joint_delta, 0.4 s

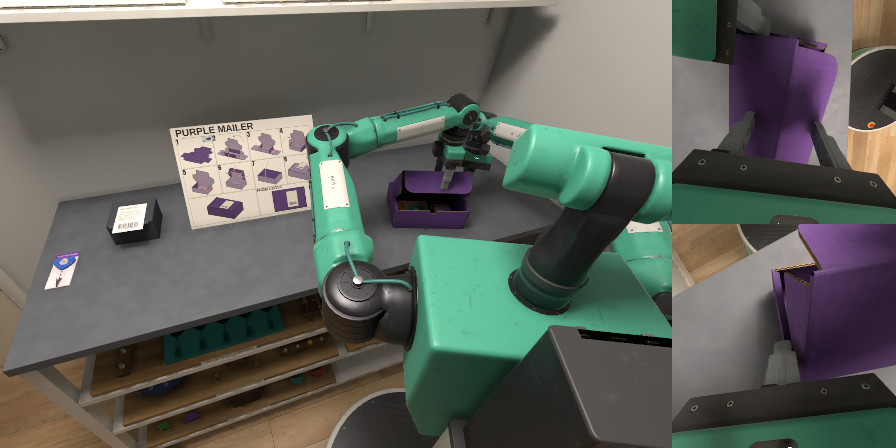R joints 102 12 -114 54 -51 94 29, 686 -92 88, -36 8 -93, -10 99 12, 0. L joints 98 16 -85 82 96 -98 -17, 621 9 167, 1 0 -100, -99 -10 -1, 72. Torso joints 508. Base. Camera -269 270 747, 74 4 -67, 9 -99 4

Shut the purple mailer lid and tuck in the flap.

R489497494499494491499500 L492510481540441536521490 T499 B500500500
